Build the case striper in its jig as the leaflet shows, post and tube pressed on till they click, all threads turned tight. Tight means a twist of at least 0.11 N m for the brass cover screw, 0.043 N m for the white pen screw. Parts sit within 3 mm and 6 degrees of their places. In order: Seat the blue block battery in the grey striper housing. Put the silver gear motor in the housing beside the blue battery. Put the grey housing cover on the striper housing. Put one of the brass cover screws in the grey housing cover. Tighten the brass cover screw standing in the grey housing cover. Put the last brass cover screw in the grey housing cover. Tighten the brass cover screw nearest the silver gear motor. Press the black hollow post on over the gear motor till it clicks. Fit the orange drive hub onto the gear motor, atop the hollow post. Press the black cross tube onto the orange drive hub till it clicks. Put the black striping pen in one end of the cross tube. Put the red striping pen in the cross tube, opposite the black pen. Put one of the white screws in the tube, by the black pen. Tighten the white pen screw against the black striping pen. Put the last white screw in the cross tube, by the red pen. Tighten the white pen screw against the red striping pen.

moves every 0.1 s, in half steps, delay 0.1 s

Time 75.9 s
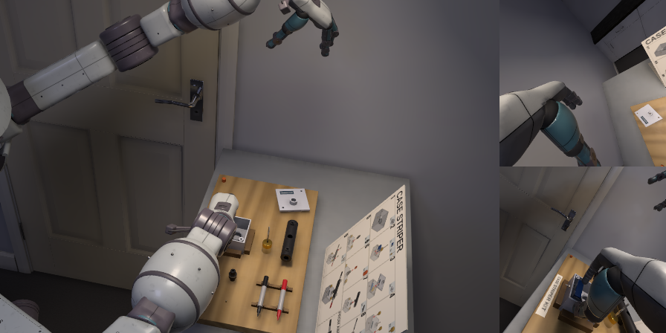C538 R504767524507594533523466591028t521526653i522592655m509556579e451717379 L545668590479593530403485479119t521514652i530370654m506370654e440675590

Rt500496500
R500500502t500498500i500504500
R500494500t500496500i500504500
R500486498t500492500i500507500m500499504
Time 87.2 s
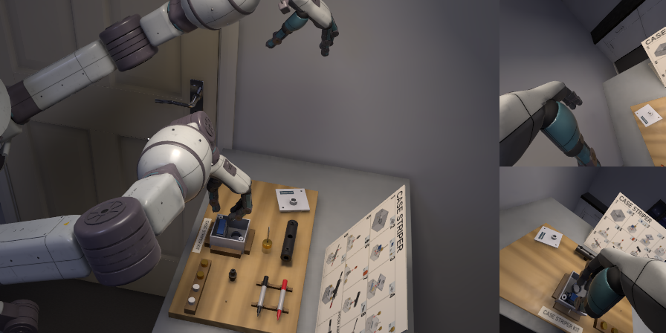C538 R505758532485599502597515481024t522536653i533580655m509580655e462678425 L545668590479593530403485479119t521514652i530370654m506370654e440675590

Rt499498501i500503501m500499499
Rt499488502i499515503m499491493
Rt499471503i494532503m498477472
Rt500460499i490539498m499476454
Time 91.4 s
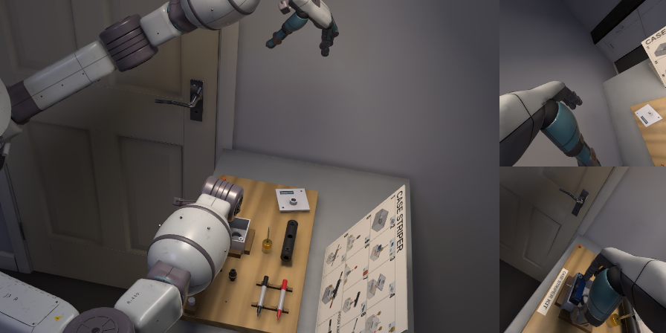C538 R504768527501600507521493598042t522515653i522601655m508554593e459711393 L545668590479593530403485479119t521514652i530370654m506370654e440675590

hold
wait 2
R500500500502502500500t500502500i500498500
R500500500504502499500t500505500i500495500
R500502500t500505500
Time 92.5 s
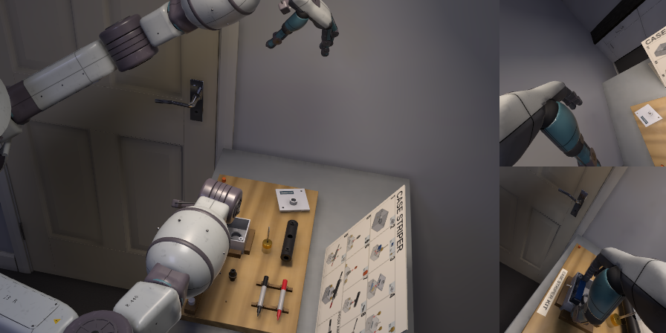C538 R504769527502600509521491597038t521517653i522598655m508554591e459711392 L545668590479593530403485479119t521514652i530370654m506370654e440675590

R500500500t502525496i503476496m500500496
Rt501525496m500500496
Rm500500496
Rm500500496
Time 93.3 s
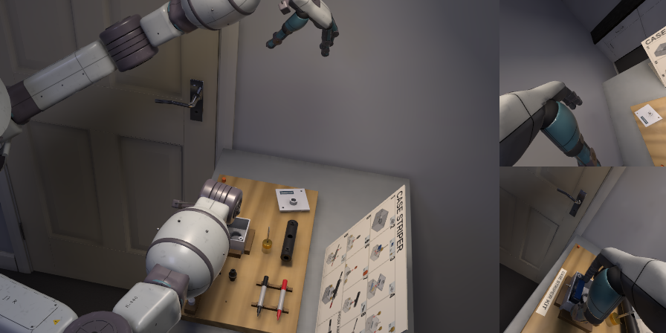C538 R505768527502600509522491597035t523519653i521596654m508554581e458711391 L545668590479593530403485479119t521514652i530370654m506370654e440675590

R498500502504498499500t499524496
R496500499506498499500
R496498499508496499500t499524496
R498498500509498497500
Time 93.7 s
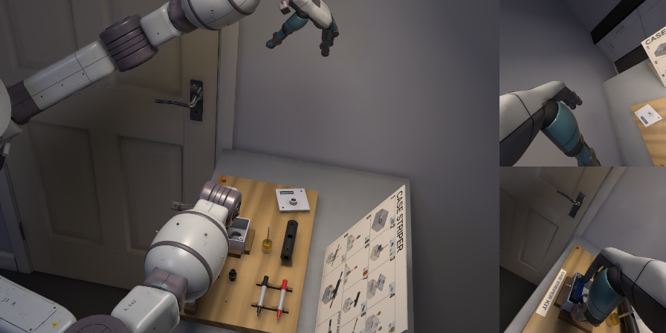C538 R504768526503599512522488597036t523520653i521596654m508555579e458712390 L545668590479593530403485479119t521514652i530370654m506370654e440675590

R498498500509498497500
R498496498509498497500t499524496
R498498498508498499500
R498498498508498499500e492508486
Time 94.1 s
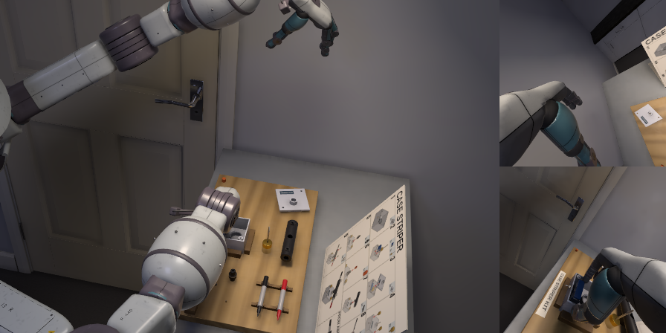C538 R504768526504598518521482596035t523520653i521595654m508555579e456715387 L545668590479593530403485479119t521514652i530370654m506370654e440675590

R498498498509498497500
R498498498509500497500t499523496
R498498500508500499500
R498498500506498499500
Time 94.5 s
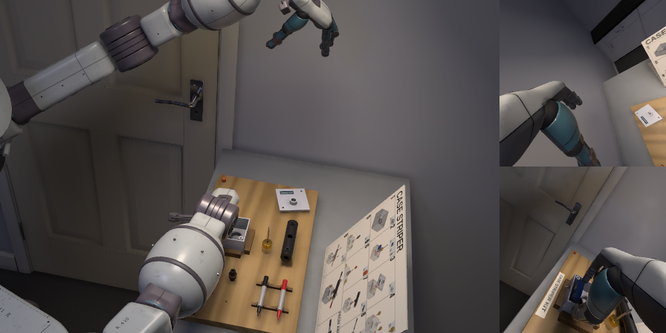C538 R504767526505597523521476595034t522521653i521595654m508555579e454717384 L545668590479593530403485479119t521514652i530370654m506370654e440675590

R500500500504498499500
R500500500
hold
Rt499522496
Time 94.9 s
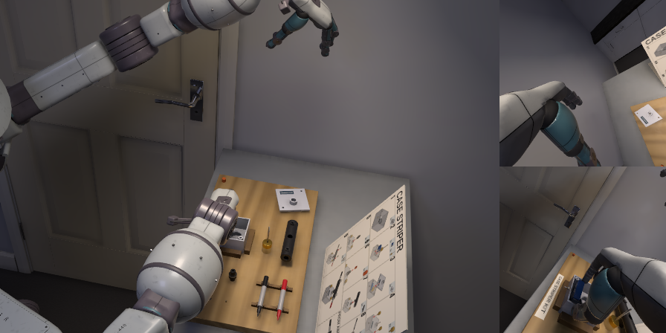C538 R504767526506596527521473594034t522521653i521595654m508555579e454718383 L545668590479593530403485479119t521514652i530370654m506370654e440675590

R500502500500498500500
hold
hold
Rt498522496
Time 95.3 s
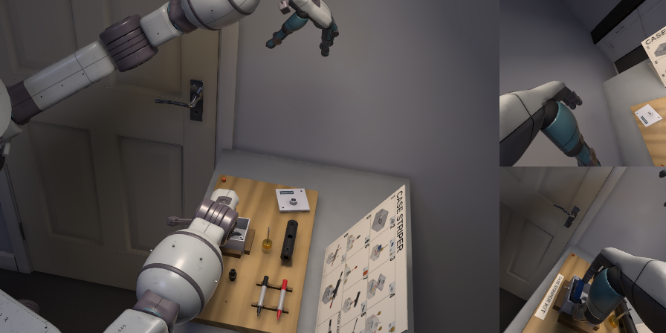C538 R504767526506596527521472594034t522521653i522594654m508555579e453719383 L545668590479593530403485479119t521514652i530370654m506370654e440675590

hold
hold
hold
hold
hold
hold
hold
hold
Ri504478496
hold
hold
hold
Ri503478496
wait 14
Rt498523496
hold
hold
hold
hold
hold
hold
hold
hold
hold
hold
hold
Rt498522495
Rt497522495
hold
hold
hold
Rt498522496
hold
R500500500500498498500
R498498500504498499500
R498498500506498499500
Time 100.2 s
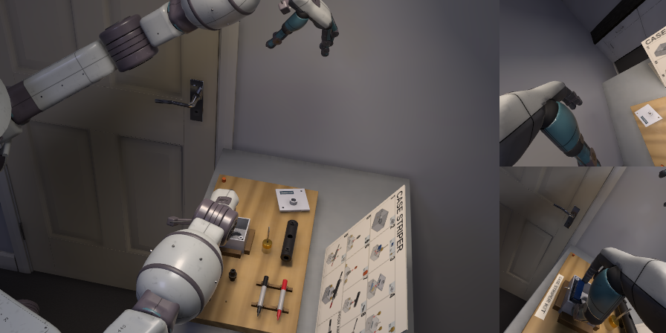C538 R504767526506596528521472594034t522521653i521594654m508555579e453719382 L545668590479593530403485479119t521514652i530370654m506370654e440675590

R498498498507498497500
R498498498509498497500
R498498498509498497500t498522496
R501498496509500497500
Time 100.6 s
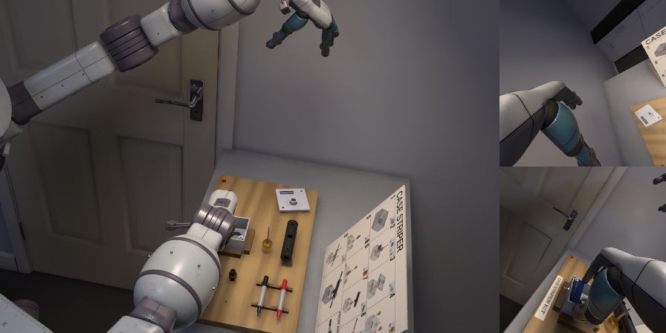C538 R504766525507594532521467592033t521521653i521594654m508555579e452721380 L545668590479593530403485479119t521514652i530370654m506370654e440675590

R501496496509500497500
R499498496509498497500
R498498498509498497500t498525495i504476495
R498498498509498497500
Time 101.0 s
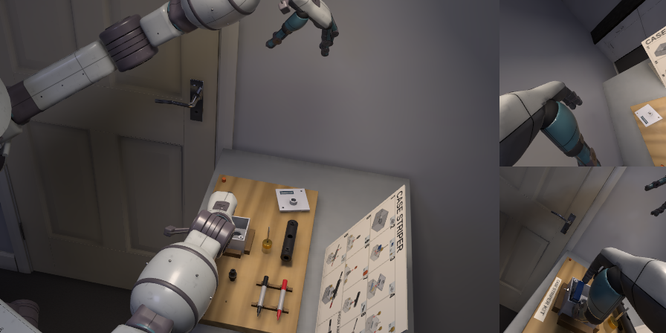C538 R504766525508592538520461590032t521521653i522593654m508555579e450724378 L545668590479593530403485479119t521514652i530370654m506370654e440675590

R498498498509498497500
R498500498506498499500
hold
R500500500
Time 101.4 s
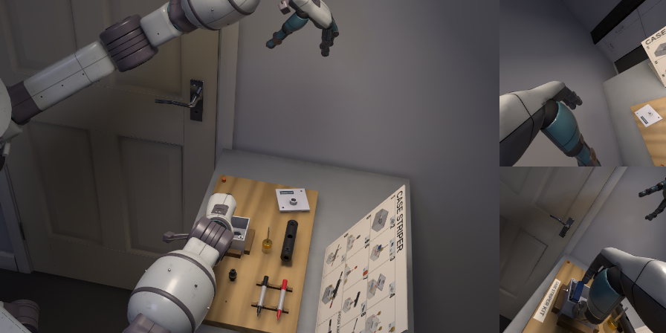C538 R504766524510590543520456588031t521522653i522593654m508555579e449727376 L545668590479593530403485479119t521514652i530370654m506370654e440675590

Rt499524495
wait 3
Rt499522496i503479496
Rt499510499i501490499
Rt500499500i500501500
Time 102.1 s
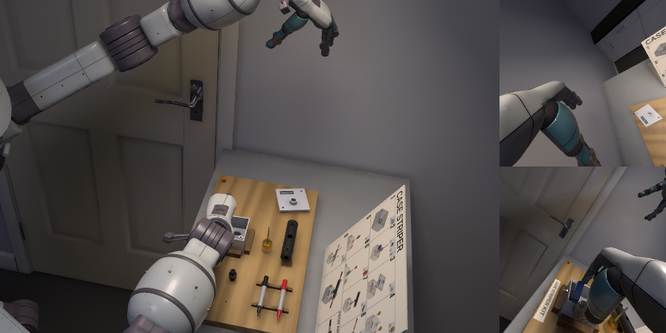C538 R504765524509590543520456588031t521522653i522593654m508555579e449727376 L545668590479593530403485479119t521514652i530370654m506370654e440675590

hold
hold
Rt500500499i500501500
Rt500499500i500502500
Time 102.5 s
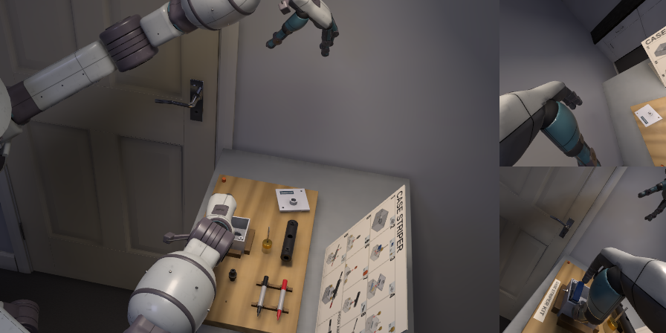C538 R504765524509590543519456588034t521520653i522594654m508555579e449727376 L545668590479593530403485479119t521514652i530370654m506370654e440675590

Rt500496500i500505500
Rt500496500
Ri500502500m500500501
Rt501500500m500499507
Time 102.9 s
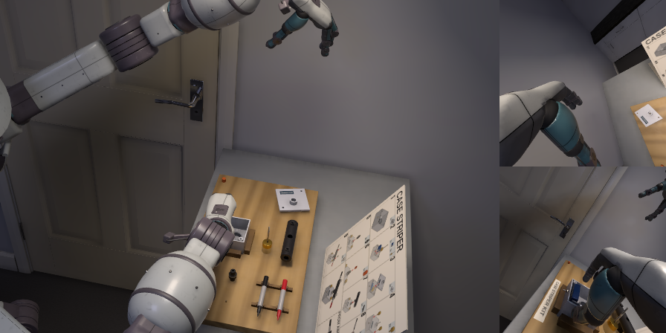C538 R504765524509590543519456588040t521516653i522599654m508555579e449727376 L545668590479593530403485479119t521514652i530370654m506370654e440675590

Rm500498509
Rm500499509
Rm500500506
Rm500501504
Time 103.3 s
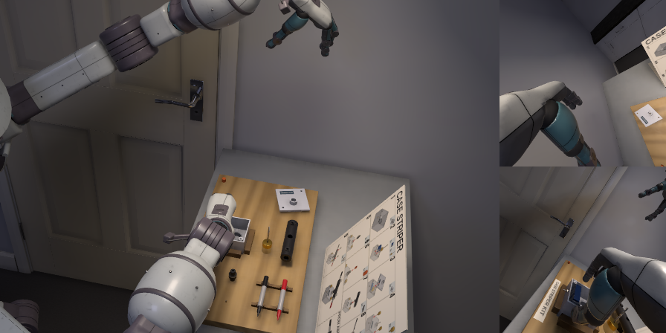C538 R504766524509590543519456588039t522517653i522599654m508554589e449727376 L545668590479593530403485479119t521514652i530370654m506370654e440675590

Rm500501503
R500498502491500503500e508474512
R501494504479500504500m500500501
R501490506471500505500
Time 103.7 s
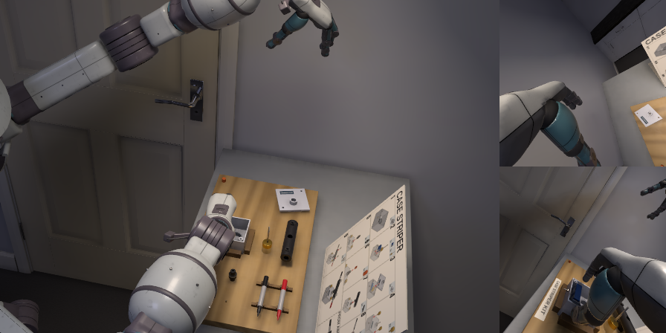C538 R504765524508591540519460589039t522517653i522599654m508555593e449726376 L545668590479593530403485479119t521514652i530370654m506370654e440675590

R501494506468500506500
R503494507468502506500
R503492505468502506500
R503492505468500506500e525446551 Le500500498
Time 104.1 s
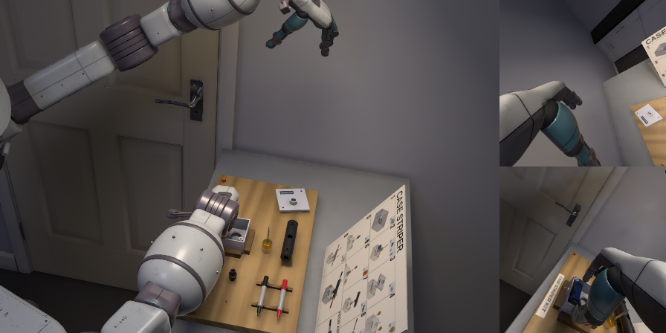C538 R504764525504598519521481596039t522517653i522599654m508554593e454715384 L545668590479593530403485479119t521514652i530370654m506370654e440675590

R501492504468500506500
R501494504477500504500
hold
R500500500
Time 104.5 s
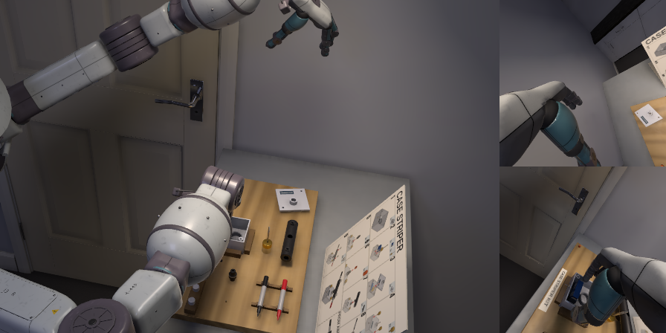C538 R504763525500600501521499598039t522517653i522599654m508554593e459706393 L545668590479593530403485479119t521514652i530370654m506370654e440675590

hold
hold
R500500500498500500500t500498501i500503501m500500502
Rt500491502i502512502m499503519
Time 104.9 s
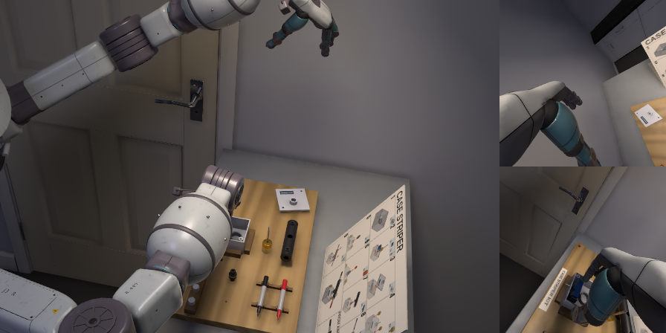C538 R504763525500600501521499598039t522517653i522599655m508554593e459706394 L545668590479593530403485479119t521514652i530370654m506370654e440675590

Rt500480501i505520501m498520544
Rt500475498i507520499m497559554
Rt500480497i506518497m498569538
Rm500546514
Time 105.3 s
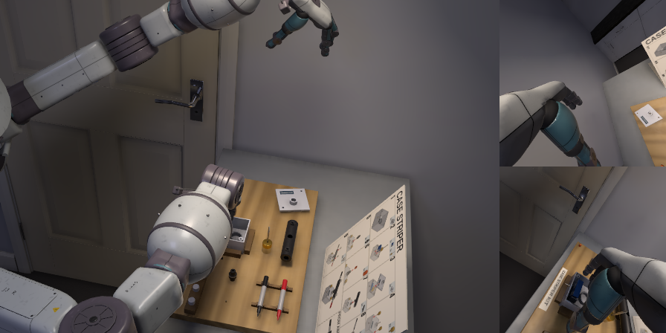C538 R504763525500600500521500598093t522494653i528621655m506593649e459705394 L545668590479593530403485479119t521514652i530370654m506370654e440675590

Rm500523501
hold
hold
Rm500502500
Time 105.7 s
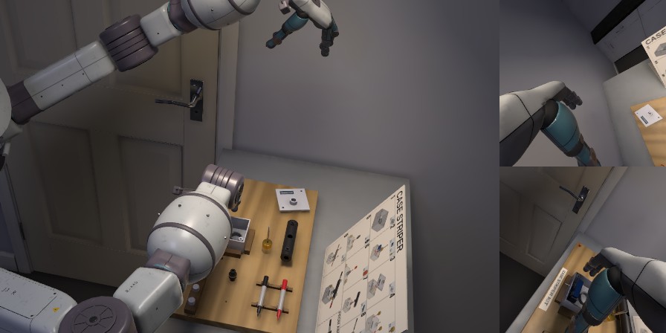C538 R504763525500600500521500598119t521486652i530629653m505629655e459705394 L545668590479593530403485479119t521514652i530370654m506370654e440675590

hold
Rt500505501i500497501m500499500
R500490502502502500500t500509502i500492501m500496500
R500478502502504502500t500512501i500489501m500492500
R502470502502510502500t500512500i500489500m500490500
R502474502501516504500t500511500i500490500m500489500
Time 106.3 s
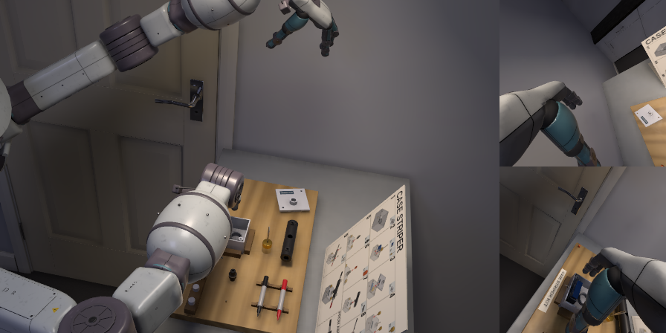C538 R504761525500600501523499597108t522495653i530621655m506626655e459705394 L545668590479593530403485479119t521514652i530370654m506370654e440675590

R503482505501526506500t500510500i500490500m500490500e494476499
R503490505503534509500t500510500i500490500m500490500e492470499
R505494505503542509500t500511500i500490500m500490500e493470503
R505496505502548511500t500511500i500490500m500489500
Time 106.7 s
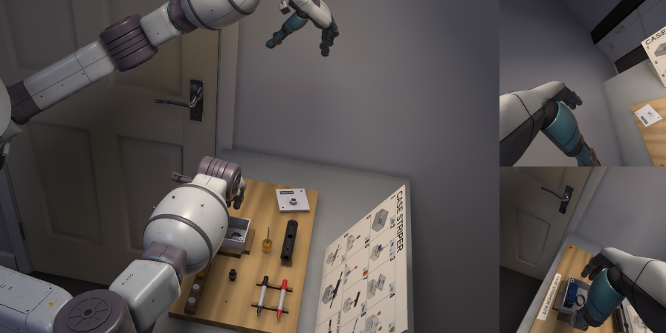C538 R504757526495600502539500592080t522509653i529607655m506612655e458700394 L545668590479593530403485479119t521514652i530370654m506370654e440675590

R505496507502550513500t500510500i500489500m500489500e496466511
R505494507501552514500t500509500i500489500m500489500
R504496509499554516500t500508500i500489500m500489500
R504496509497554516500t500508500i500489500m500489500e503464529
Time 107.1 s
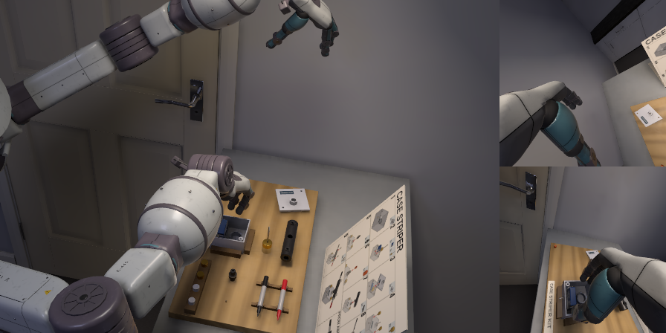C538 R505756527487599506568504573054t522522653i529594655m506598655e457694396 L545668590479593530403485479119t521514652i530370654m506370654e440675590

R504498509495552515500t500509500i500490500m500489500e504460535
R505496507495552515500t500510500i500494500m500489500e503460537
R505498507493552517500t500504500i500496500m500495500
R505496507493550517500t500503500m500495500
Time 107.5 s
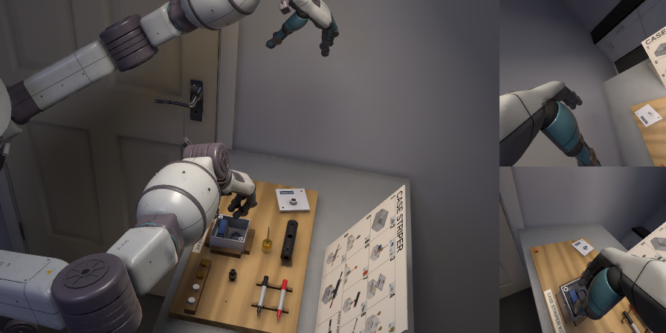C538 R505756529478597511589515543030t522532653i529581655m506584655e458687403 L545668590479593530403485479119t521514652i530370654m506370654e440675590

R505500507493548517500t500500499i500498500m500499500
R505498507491544517500t500507498i500494498m500497499
R505500507491540515500t500502500i501500500m500499500e515500539
R503500507492534513500t500502500i500498500m500498500
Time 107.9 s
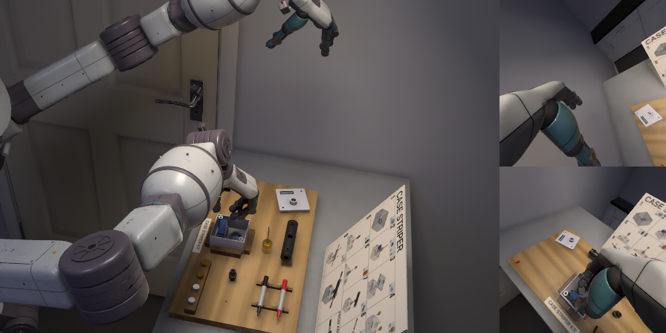C538 R506755530470594515595529509022t522536653i529577654m506580654e459682411 L545668590479593530403485479119t521514652i530370654m506370654e440675590

R504510503492526511500t501509498i500494499m500496499
R504516503495520507500t500500501i500501500m501500500
R502530502497512506500m500501500
R500540502497506504500i500505501
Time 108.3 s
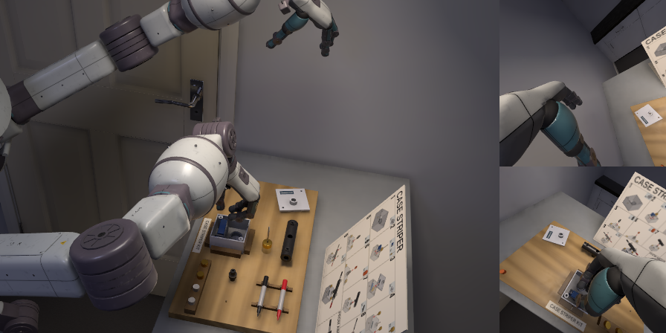C538 R507757531466593517593536488012t522542652i530573654m506577654e462683417 L545668590479593530403485479119t521514652i530370654m506370654e440675590

R500546500
R500546500
R500532500
R500516500
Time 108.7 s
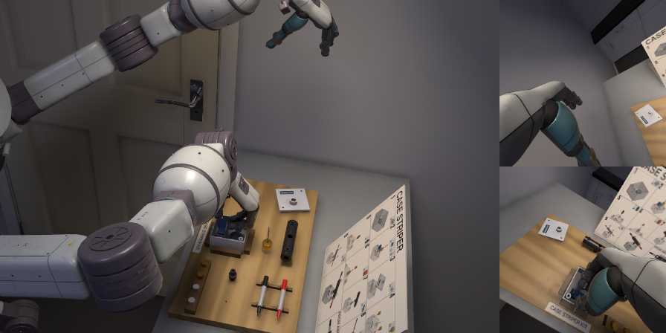C538 R507765532465592516592537485020t522538654i530578655m506578654e464687418 L545668590479593530403485479119t521514652i530370654m506370654e440675590

hold
hold
hold
hold
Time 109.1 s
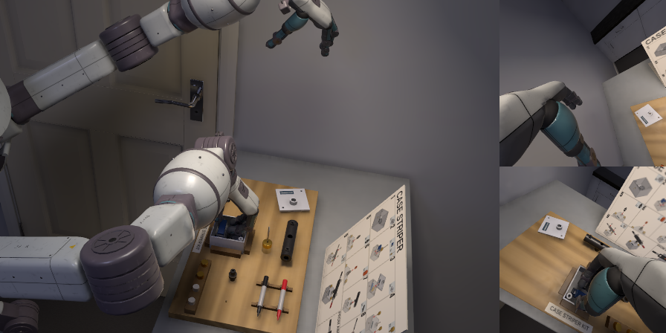C538 R507767532465592516592537485020t522538654i530578655m506578654e464688418 L545668590479593530403485479119t521514652i530370654m506370654e440675590

R498502502496500499500
R498506502492500497500
R497508504492500497500
R497508504494500499500
R500506502
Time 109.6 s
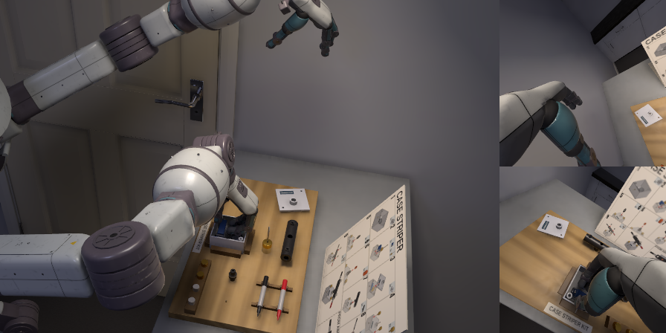C538 R506768532466593513592535484020t522538654i530578655m506578654e465687420 L545668590479593530403485479119t521514652i530370654m506370654e440675590

hold
R502504498
R502502498498500498500t500500499
hold
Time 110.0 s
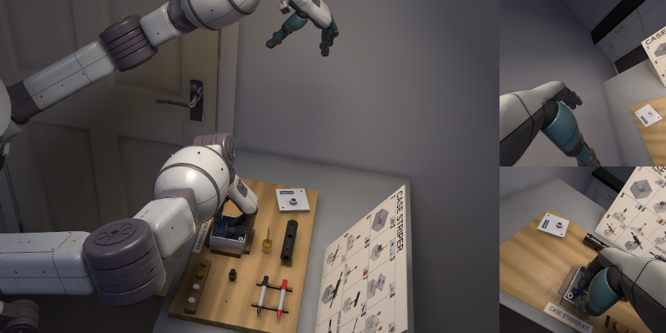C538 R506769532466593512592535484021t522537654i530578655m506578654e465687422 L545668590479593530403485479119t521514652i530370654m506370654e440675590

hold
hold
hold
Rt500503500i500497500m500497500
R498502500t500505500i500495500m500495500
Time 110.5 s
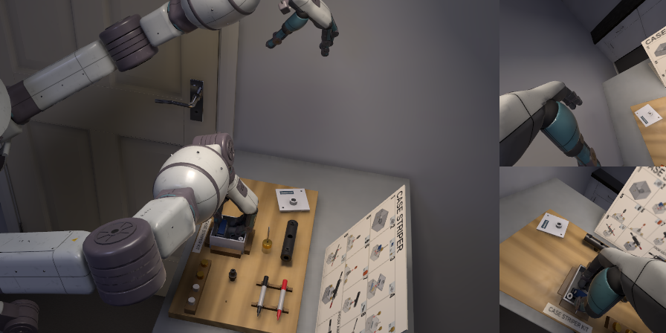C538 R507769532467594511592534483022t522536653i530578655m506578654e465687422 L545668590479593530403485479119t521514652i530370654m506370654e440675590

R498500502i500495500
Rt500505500i500495500m500495500
R500502500t500506500i500495500m500495500
Rt500501500i500497500m500495500
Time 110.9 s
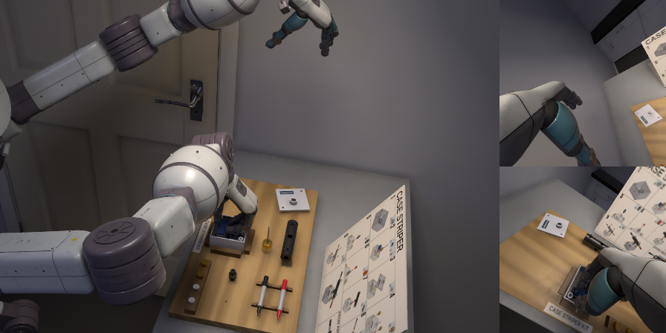C538 R506769532467594511592534483013t521539654i530572655m506572655e465687422 L545668590479593530403485479119t521514652i530370654m506370654e440675590

Rt500504499i500498499m500500499
Rt500508497i500497498m500500499
hold
Rt500509498i500496499m500498500
hold
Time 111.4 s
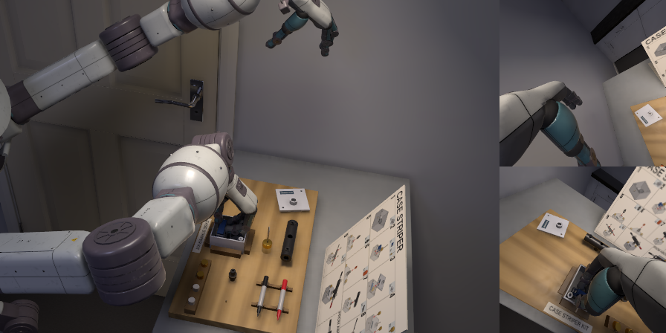C538 R506769532467594511592534483011t521540653i530571654m506572654e465687422 L545668590479593530403485479119t521514652i530370654m506370654e440675590

Rm500498499
Rt501505499i500497499
R500502500t500502500i500499500m500499500
R500500500t500499500i500501500m500501500
hold
Rt500499500i500501500m500502500
Rt500499500i500502500m500502500
Rt500497500i500503500m500503500
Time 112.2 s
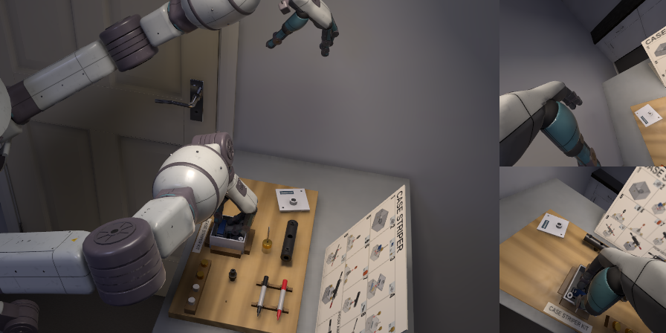C538 R506768532467594511592534483013t521539654i530572655m505572654e465686422 L545668590479593530403485479119t521514652i530370654m506370654e440675590

R498492500498500498500t500495499i500506500m500506500
R498484502497500493500t500497500
R498480502496500487500t501500500e491472506
R496484501493500481500
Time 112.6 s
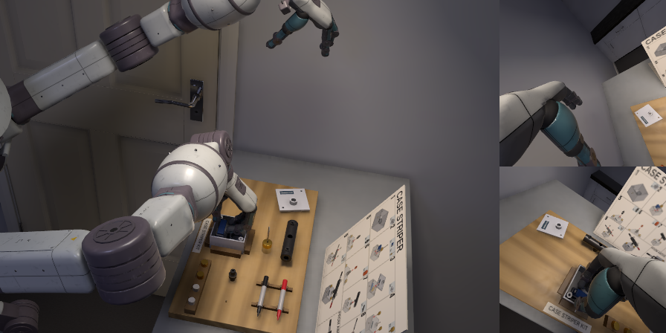C538 R506767532469595510593532483023t521535653i530578655m505578654e464685422 L545668590479593530403485479119t521514652i530370654m506370654e440675590

R495488503492500474500t500502500
R493494503491500472500t500501500e498486514
R493496503489500470500e504502511
R493496503489500472500
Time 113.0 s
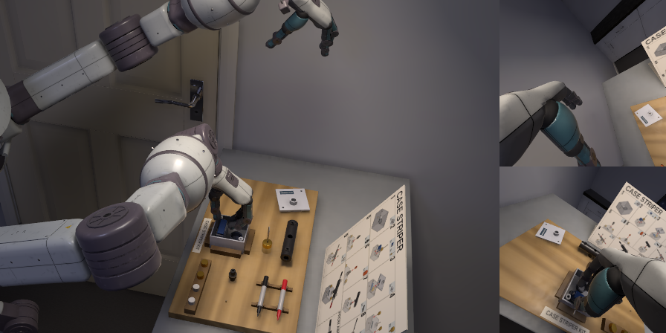C538 R506765532485599505597516482022t521536653i530579655m505579654e463680424 L545668590479593530403485479119t521514652i530370654m506370654e440675590

R498498502493500482500
R500498500497500493500
hold
hold
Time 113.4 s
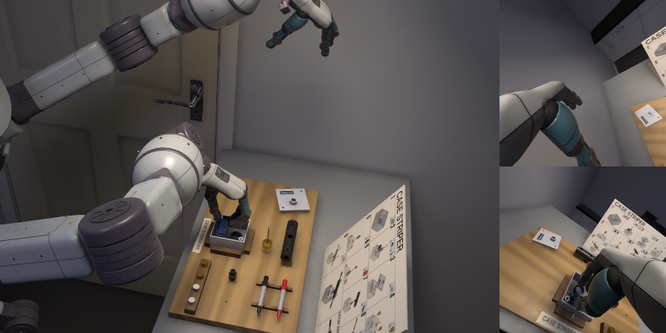C538 R506764532498600500598502481022t521537653i530579655m505579654e463679426 L545668590479593530403485479119t521514652i530370654m506370654e440675590

Ri500501500
Rt499495501i499508502m501496497
Rt499480503i497524503m501482483
Rt500463501i494538500m502478462
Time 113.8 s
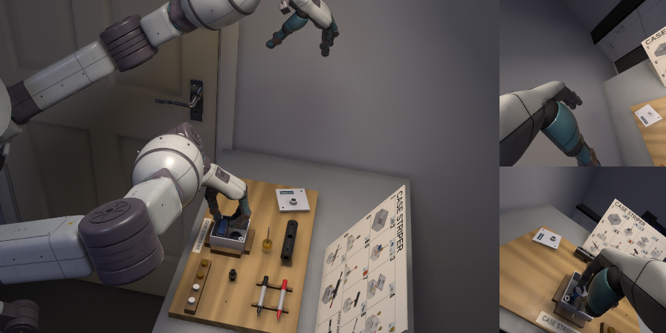C538 R506764532498600500598502481024t521536654i530581655m506578654e463679426 L545668590479593530403485479119t521514652i530370654m506370654e440675590

Rt501460498i493539496m502482451
Rt501470496i495526495m502494461
hold
Rm500500492
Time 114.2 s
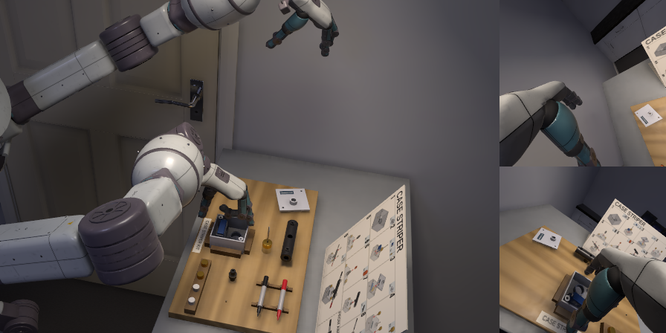C538 R506764532498600500598502481077t521492654i522627654m508554601e463679427 L545668590479593530403485479119t521514652i530370654m506370654e440675590

Rm500500497
R500500500500496500500t500505501i500498500
R498500498500482500500t500509501i500495501
R497498495502466498500t500511501i500493502
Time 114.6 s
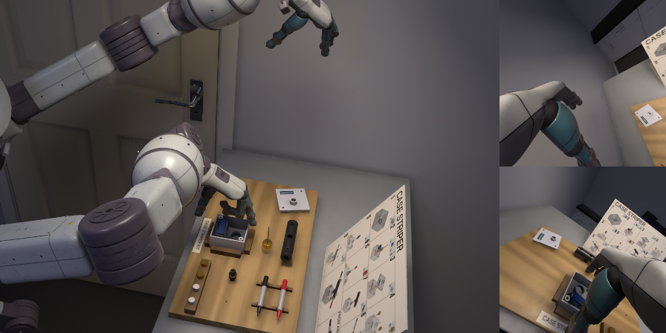C538 R506764532498600500598502482083t522488652i522629653m509554593e463680426 L545668590479593530403485479119t521514652i530370654m506370654e440675590

R497496491502452498500t499511500i499491501
R497498491504444499500t499510500i499490501e486520430
R497500491504438499500t500510500i500490500e483522426
R497500493504434499500t500511500i500490500e483530426
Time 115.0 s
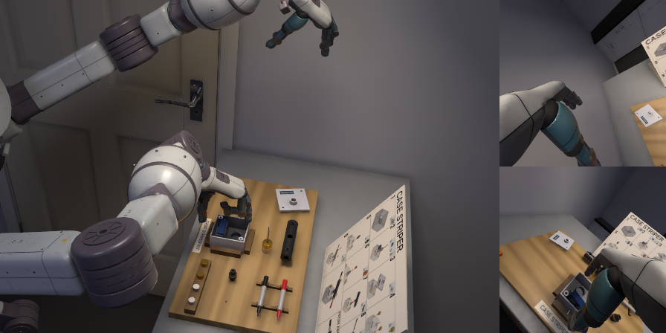C538 R505764531499600501599501513062t521503653i521617655m509554593e461683416 L545668590479593530403485479119t521514652i530370654m506370654e440675590

R497500491504432499500t500505500i500490500
R497500491506432499500t500503500i500491500
R497502491506432499500t500503500i500496500e486536445
R497502491505432497500t500499500i500500499e488532455
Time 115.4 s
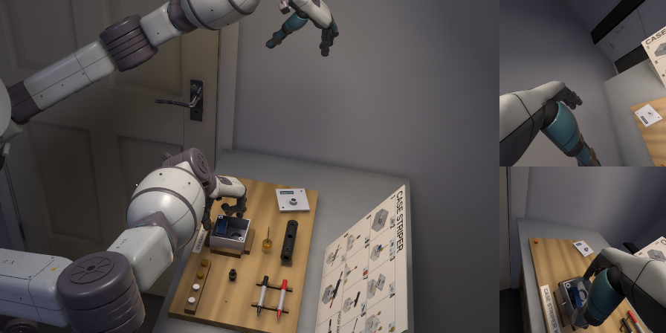C538 R505764530500600503583499556048t521511653i521605655m509554593e458689402 L545668590479593530403485479119t521514652i530370654m506370654e440675590

R497502491505434497500t500504500i500496500m500500498
R499502492504438499500t500501500i500499500m500499500
R499504494504444499500i500498500m500500501
R501506496504452499500i500501500m500500501
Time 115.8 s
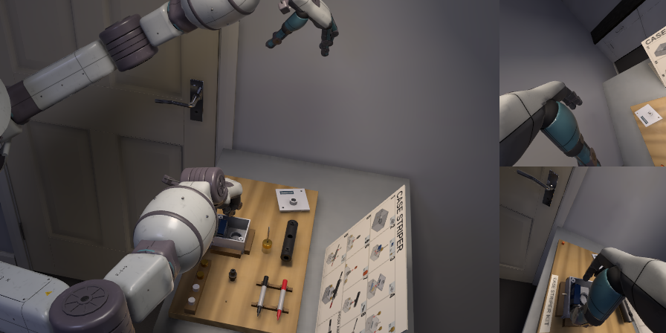C538 R504764528500600505549495587043t521514653i521601655m509554592e457697395 L545668590479593530403485479119t521514652i530370654m506370654e440675590

R499512496502462498500
R498516498502472498500e506530499
R498512498502484500500
hold
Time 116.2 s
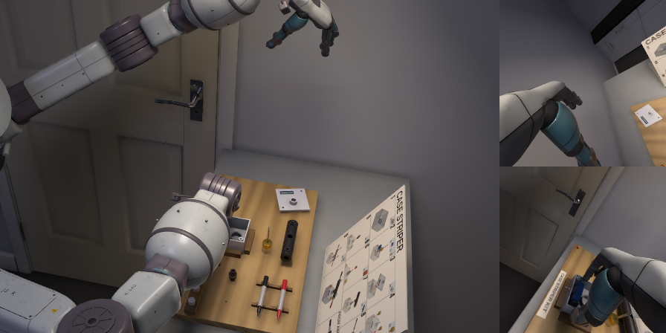C538 R504766527501600507522493597044t521514653i521602655m509554593e458706393 L545668590479593530403485479119t521514652i530370654m506370654e440675590

hold
hold
R502504500
R502506500498502500500
R502508498500502498500
